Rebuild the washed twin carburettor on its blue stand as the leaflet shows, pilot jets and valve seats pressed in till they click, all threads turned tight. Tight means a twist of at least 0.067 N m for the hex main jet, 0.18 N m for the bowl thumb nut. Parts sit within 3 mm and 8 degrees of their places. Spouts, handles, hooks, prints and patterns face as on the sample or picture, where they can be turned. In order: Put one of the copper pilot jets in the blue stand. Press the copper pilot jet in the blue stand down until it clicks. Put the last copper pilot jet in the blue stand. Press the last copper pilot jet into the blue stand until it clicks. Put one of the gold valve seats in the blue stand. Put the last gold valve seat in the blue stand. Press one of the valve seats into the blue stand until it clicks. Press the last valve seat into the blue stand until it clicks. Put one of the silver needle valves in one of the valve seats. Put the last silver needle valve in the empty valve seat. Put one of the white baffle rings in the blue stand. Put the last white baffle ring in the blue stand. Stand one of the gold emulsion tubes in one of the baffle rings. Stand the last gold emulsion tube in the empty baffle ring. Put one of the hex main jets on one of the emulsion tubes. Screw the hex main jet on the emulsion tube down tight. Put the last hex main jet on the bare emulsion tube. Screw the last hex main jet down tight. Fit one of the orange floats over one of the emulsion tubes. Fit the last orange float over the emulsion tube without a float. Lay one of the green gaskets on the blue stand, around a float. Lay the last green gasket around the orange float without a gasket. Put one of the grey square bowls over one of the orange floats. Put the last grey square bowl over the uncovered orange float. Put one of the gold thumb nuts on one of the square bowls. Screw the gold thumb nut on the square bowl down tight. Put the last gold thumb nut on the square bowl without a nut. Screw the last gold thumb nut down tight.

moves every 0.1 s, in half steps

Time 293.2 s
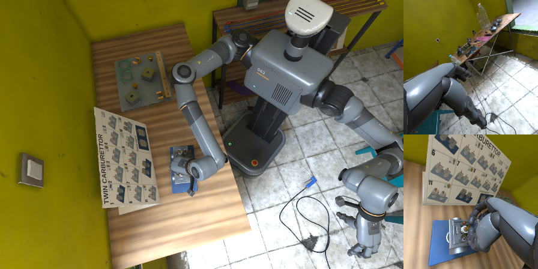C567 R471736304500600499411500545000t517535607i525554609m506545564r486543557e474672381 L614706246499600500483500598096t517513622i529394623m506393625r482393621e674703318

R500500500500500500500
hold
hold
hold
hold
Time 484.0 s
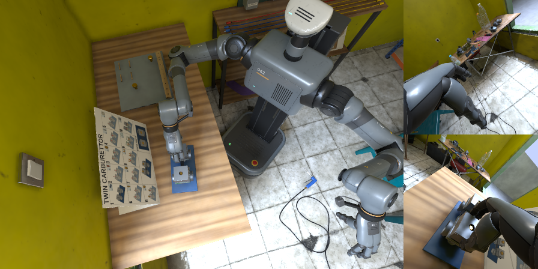C567 R468735328501600498512498401056t517509624i527582624m506583625r486543556e464710440 L614706245500600500483500598096t517513622i529394623m506393625r482393621e673704318

hold
hold
Rt501510500i500495500m500495500
Rt500499500i500499500m500499500
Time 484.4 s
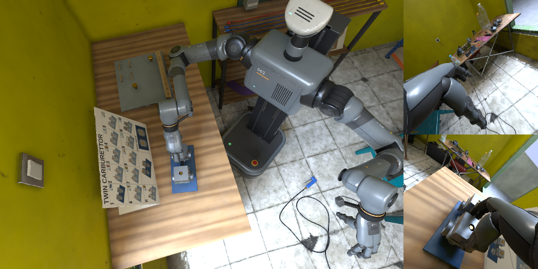C567 R468735328501600498512498401058t517508624i527583625m506583625r486543556e464710440 L614706245500600500483500598096t517513622i529394623m506393625r482393621e673704318

Ri500501500m500501500
R500500500t500499500i500502500m500502500
Rt500499500i500502500m500502500
Rt500498500i500503500m500503500
Rt500495500i501506500m500506500r500498504
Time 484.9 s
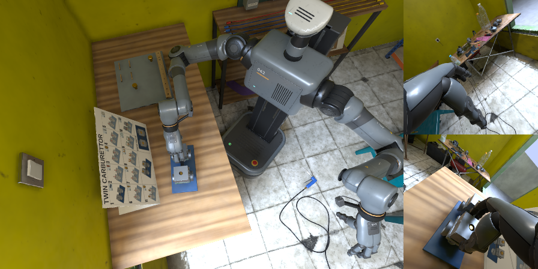C567 R468735328501600498512498401063t517506624i527586625m506586625r486543556e464710440 L614706245500600500483500598096t517513622i529394623m506393625r482393621e673704318

Rt500496500r500497506
Rr500498507
Rr500499506
Rr500500504
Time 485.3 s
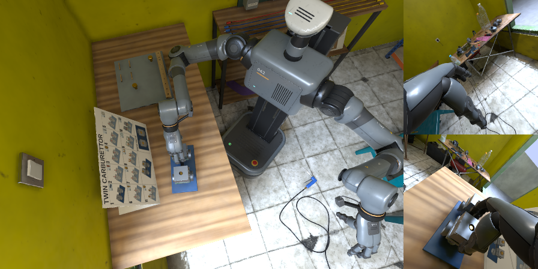C567 R468735328501600498512498401071t516503624i528591625m506591625r487540564e464710440 L614706245500600500483500598096t517513622i529394623m506393625r482393621e673704318

hold
R500494500r500500501
R500486500r500500501
R500472500t500501500
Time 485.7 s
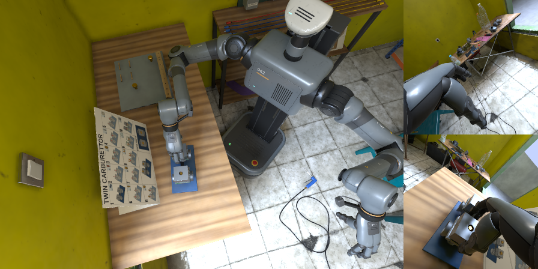C567 R468734328501600498512498401072t516502624i528591625m506591625r487540566e464710440 L614706245500600500483500598096t517513622i529394623m506393625r482393621e673704318

R500456500503500500500
R500454500
R500464500
R500478500501500501500
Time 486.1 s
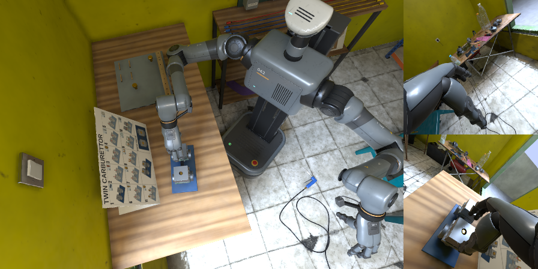C567 R468725328501600499512499401071t516503624i528591625m506591625r487540567e462706438 L614706245500600500483500598096t517513622i529394623m506393625r482393621e673704318

R501490501
R501498499500500500500
R500500500
hold
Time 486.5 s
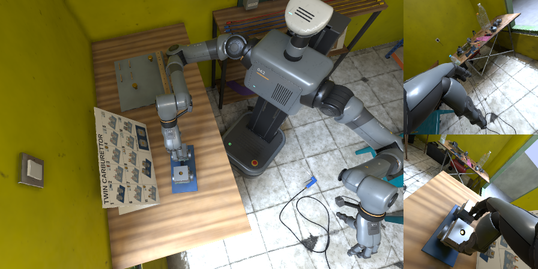C567 R468724328500600500512500401071t516503624i528591625m506591625r487540567e462705437 L614706245500600500483500598096t517513622i529394623m506393625r482393621e673704318

hold
hold
R490502510t500505500i499494500m500495500
R475506526500498500500t500511500i499488500m500489500
R453510550t500512500i499488500m500488500
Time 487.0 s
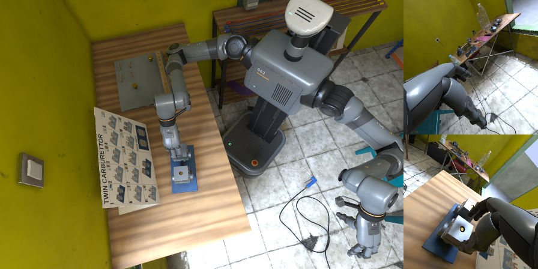C567 R465725331500600500512500401061t516508624i527585625m506586625r487540567e462705440 L614706245499600500483500598096t517513622i529394623m506393625r482393621e673704318

R436514569500496500500t500511500i499489500m500488500
R423516581500496500500t500508500i500495500m500494500
R418518585500496500500t500502500i500496500m500496500
R418518585500496500500t500502500
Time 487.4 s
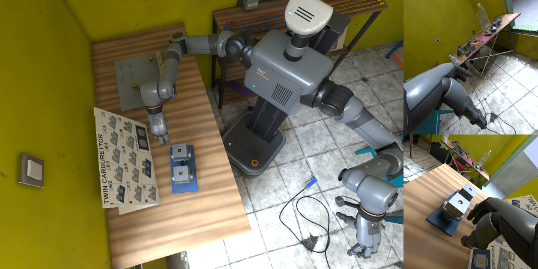C567 R449728347500600499515499401040t517519624i526575625m506575625r487540567e466702455 L614706245499600500483500598096t517513622i529394623m506393625r482393621e673704318

R415518585501496499500t500502499i500497499m500497499
R417518587503496500500t500501500i500499500m500499500
R418518585501496501500t500501500
R421518588501496501500
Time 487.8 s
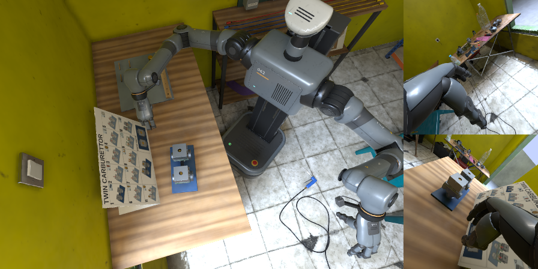C567 R431733366501600499518499402037t517520623i526573625m506573625r487540567e469701464 L614706245499600500483500598096t517513622i529394623m506393625r482393621e673704318

R425518593501494501500
R429518597501494499500e509492519
R432518600501496499500e508490517
R439518601501496501500
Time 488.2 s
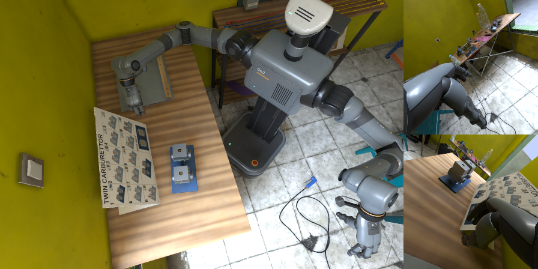C567 R415737387501600499522499402037t517520623i526573625m506573625r487540567e472699468 L614706245499600500483500598096t517513622i529394623m506393625r482393621e673704318

R446520606501496501500
R450518607503496500500
R456518608501496499500
R460518601501496501500
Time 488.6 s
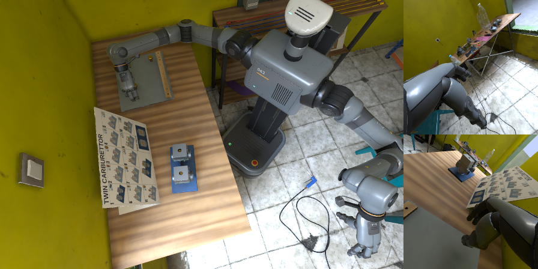C567 R404741411501600499525499403036t517520623i526573625m506573625r487540567e473699471 L614706245499600500483500598096t517513622i529394623m506393625r482393621e673704318

R463522595501496501500
R469524584
R474528569503498500500
R485530542503498500500
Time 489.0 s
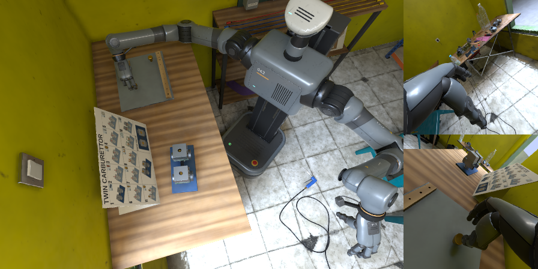C567 R397746429501600499527499404036t517520623i526573625m506573625r487540567e472699469 L614706245499600500483500598096t517513622i529394623m506393625r482393621e673704318

R494530517
R498518504
R500506500
hold
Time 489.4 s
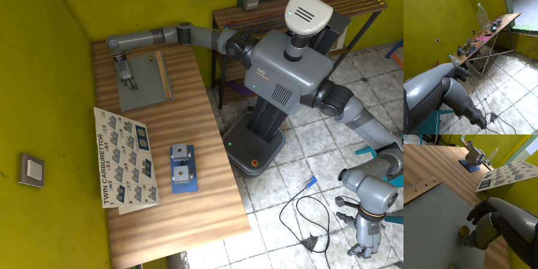C567 R396751432501600500528499404036t517520623i526573625m506573625r487540567e472701468 L614706245500600500483500598096t517513622i529394623m506393625r482393621e673704318

hold
hold
R500508500
R503518500e499500501
R503522500
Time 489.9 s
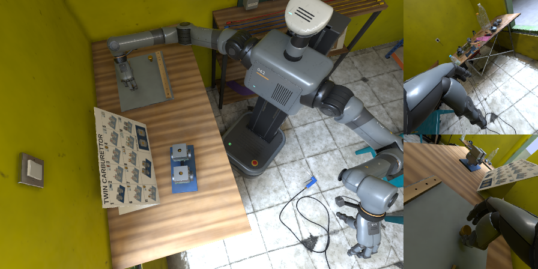C567 R397753431501600500528499404036t517520624i526573625m506573625r487540567e472701468 L614706245500600500483500598096t517513622i529394623m506393625r482393621e673704318

R500518500
R500512500
hold
hold
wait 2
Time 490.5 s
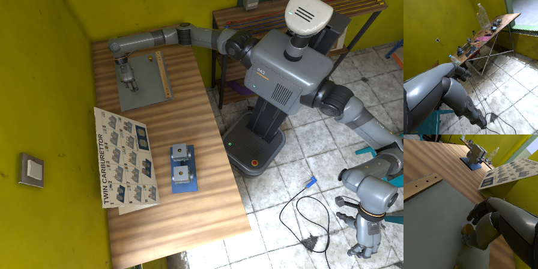C567 R397755432501600500527499404036t517520624i526573625m506573625r487540567e472702468 L614706245500600500483500598096t517513622i529394623m506393625r482393621e673704318

Rt500505500i500495500m500494500
hold
Ri500495500m500494500
Rt500504500i500495500m500494500
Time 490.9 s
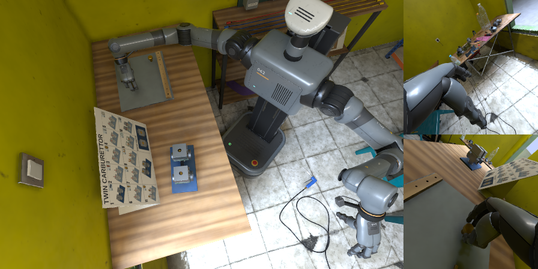C567 R397755432501600500527499404026t517525624i525568625m506567625r487540567e472702468 L614706245500600500483500598096t517513622i529394623m506393625r482393621e673704318

Rt500504500i500495500m500494500
Rt500504500i500495500m500494500
Rt500501500i500499500m500498499
Rt500505498i500498499m500498498r500500499
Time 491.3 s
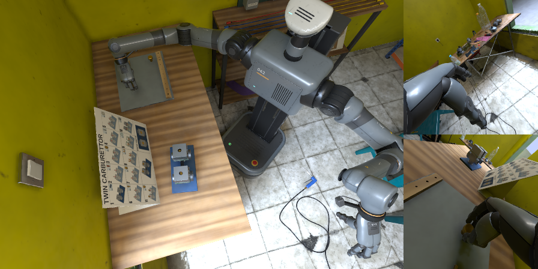C567 R397755431501600500527499404023t517525624i525564625m506564625r487540567e472702468 L614706245500600500483500598096t517513622i529394623m506393625r482393621e673704318

Rt501510498i500497499m500496498r500500497
Rt501512497i500495499m500495498
Rm500494498r500500497
Rr500500497
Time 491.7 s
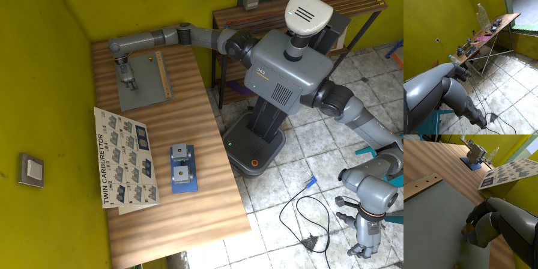C567 R397755432501600500527499404021t517527623i525564625m506564625r487540563e472702468 L614706245500600500483500598096t517513622i529394623m506393625r482393621e673704318

Rr500500497
Ri500494498r500500497
hold
R500492500r500501497
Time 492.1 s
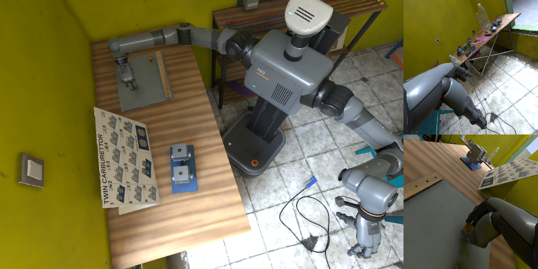C567 R397755432501600500527499404020t517527623i525564625m506563625r487540560e472702468 L614706245500600500483500598096t517513622i529394623m506393625r482393621e673704318

R500478500
R503464492500498500500
R509454478500494500500i500495499r500501499
R517452459500490500500
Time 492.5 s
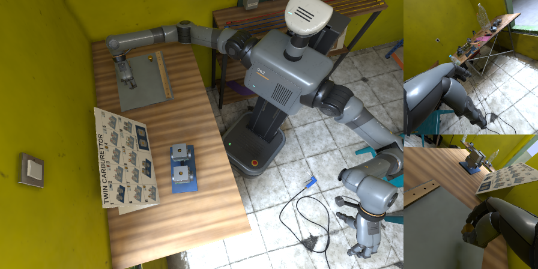C567 R398747428501600500530500405020t517527623i525564625m506563625r487542557e472699469 L614706245500600500483500598096t517513622i529394623m506393625r482393621e673704318

R525460438500484500500
R532466420500480500500
R538472406500476500500
R541476398500474500500
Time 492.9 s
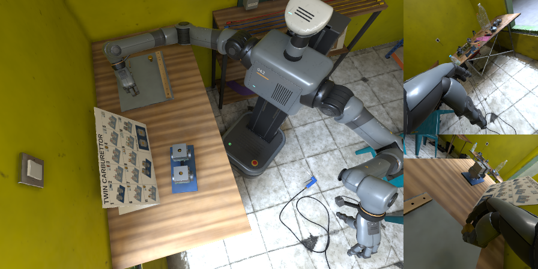C567 R405740410500600500545500411020t517527623i525564625m506563625r487542557e470699466 L614706245500600500483500598096t517513622i529394623m506393625r482393621e673704318

R543478394499474499500e480500464
R544478390499472499500e476500454
R544478390500472500500e478510444
R546478388500472500500e478514436
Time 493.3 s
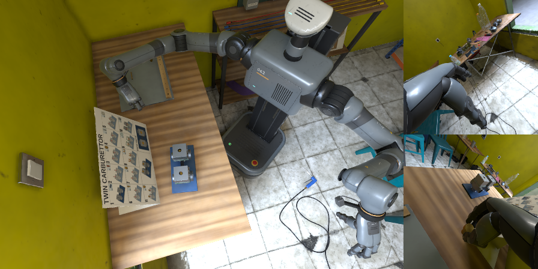C567 R414736389501600501561500421020t517527623i525564625m506563625r487542557e466700456 L614706245500600500483500598096t517513622i529394623m506393625r482393621e673704318

R544478390499472499500e480510429
R546478391499472499500e481504424
R549478391499472501500e484504419
R551478391499472501500e488504415
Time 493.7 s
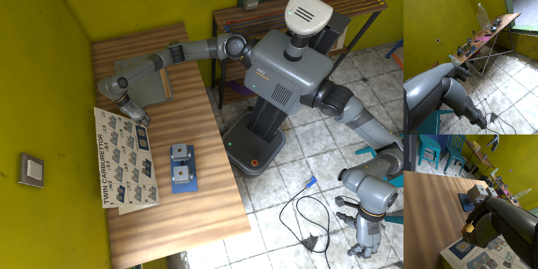C567 R425730362500600501579500438020t517527623i525564625m506563625r487542557e461702439 L614706245500600500483500598096t517513622i529394623m506393625r482393621e673704318

R556478396499474499500e490490419
R561478399499472499500e492478422
R565478400500472500500e500480421
R568478403499472501500e502476421
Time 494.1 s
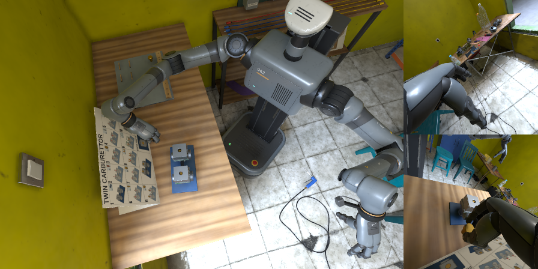C567 R439726339500600501590500457020t517527623i525564625m506563625r487542557e460698421 L614706245500600500483500598096t517513622i529394623m506393625r482393621e673704318

R574478406497472500500e507476422
R576478409499472499500e515478420
R576480412500474500500
R576480415499474501500
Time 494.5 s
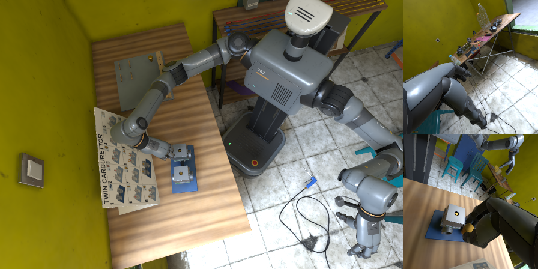C567 R456721319500600501597500477020t517527623i525564625m506563625r487542557e463693403 L614706245500600500483500598096t517513622i529394623m506393625r482393621e673704318

R573484420500476500500e532470420
R566490427500478500500e533460427
R557500438497480500500
R542512455497486500500
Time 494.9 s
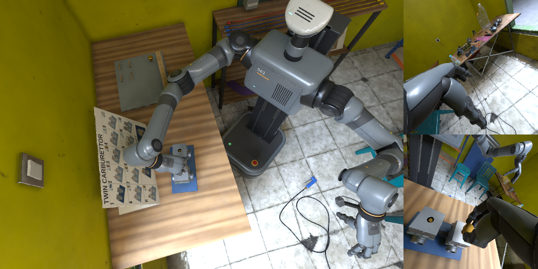C567 R468720306500600500600500492020t517527623i525564625m506563625r487542557e470687386 L614706245500600500483500598096t517513622i529394623m506393625r482393621e673704318

R520524478500494500500
R504524493500498500500
hold
hold
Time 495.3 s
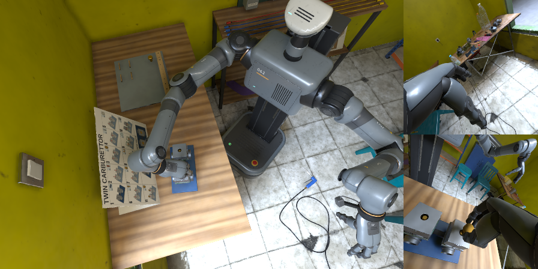C567 R471724303500600500600500495020t517527623i525564625m506563625r487542557e473688383 L614706245500600500483500598096t517513622i529394623m506393625r482393621e673704318

hold
hold
hold
R499502501
R499504501
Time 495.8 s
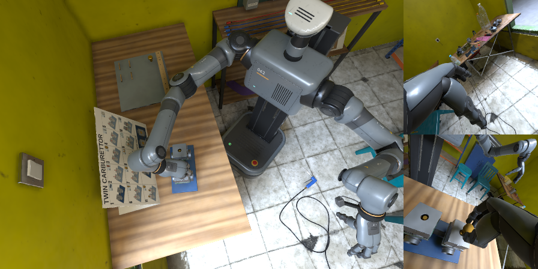C567 R471724303500600500600500494020t517527623i525564625m506563625r487542557e473688383 L614706245500600500483500598096t517513622i529394623m506393625r482393621e673704318

R499506501
R500508500
R500508500
R500508500
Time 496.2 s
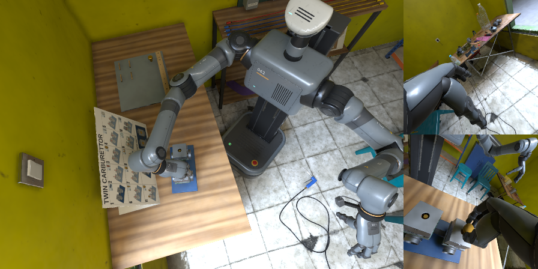C567 R471726303500600500600500494020t517527623i525564625m506563625r487542557e473689383 L614706245500600500483500598096t517513622i529394623m506393625r482393621e673704318

R500506500
R500508500
R499508501
R499510501
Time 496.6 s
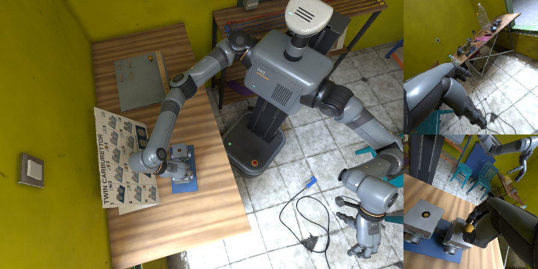C567 R471727303500600500600500495020t517527623i525564625m506563625r487542557e473690383 L614706245500600500483500598096t517513622i529394623m506393625r482393621e673704318

R500510500
R500510500
R500510500
hold
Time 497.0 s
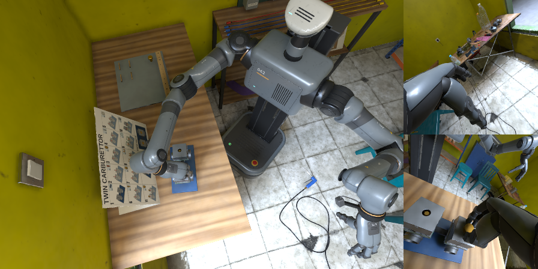C567 R471729303500600500600500495020t517527623i525564625m506564625r487542557e473691383 L614706245499600500483500598096t517513622i529394623m506393625r482393621e673704318

hold
hold
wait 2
R499502501500536500500
R500502500500576500500
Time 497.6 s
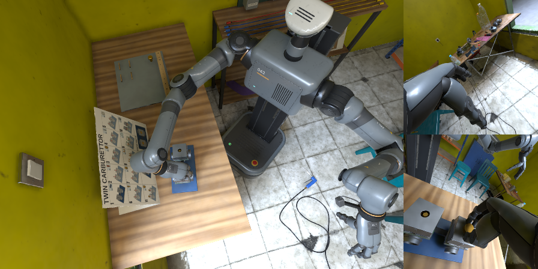C567 R471730303500600501599500484020t517527623i525564625m506563625r487542557e471693386 L615707245499600500483500598096t517513622i529394623m506393625r482393621e673704318

R500500500500598500500e453538602
R499500501500606500500
R499500499497610500500
R499500499497612500500
